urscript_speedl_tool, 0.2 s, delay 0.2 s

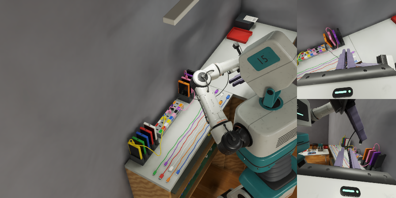R 334 1359 1366, -86 0 -51, -51 0 86, 19. L 279 1296 1400, -42 77 48, 76 1 65, 6. Base. Camera 1544, -8 72 69, 99 11 0

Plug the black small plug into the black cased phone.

speedl(in_tool([0.000, 0.000, 0.000, 0.00, 0.00, 0.00]), a=5) # right
rq_move(217) # right
speedl(in_tool([0.167, -0.027, 0.149, 0.32, 0.00, -0.39]), a=5) # left
rq_move(255) # left
set_base([0.000, 0.000, 0.00])
